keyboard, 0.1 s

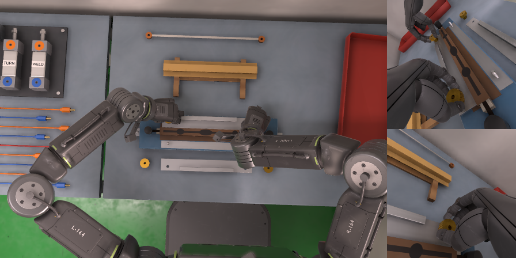R 153 1172 151, 0 100 -1, 40 1 92, 17, tips 18 25 104, 20 54 105, 4 56 104, -8 35 48, -18 35 43. L -77 1172 156, -2 100 0, -100 -2 -3, 18, tips 15 -25 104, 21 -55 105, 2 -56 104, -8 -35 48, -18 -35 43. Base. Camera 1240, 0 99 11, 100 0 0

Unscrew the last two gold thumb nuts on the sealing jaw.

R> q10 x15 L> q10 x13 thumb 1 -3 -4 index 0 2 -1 middle 0 2 -1
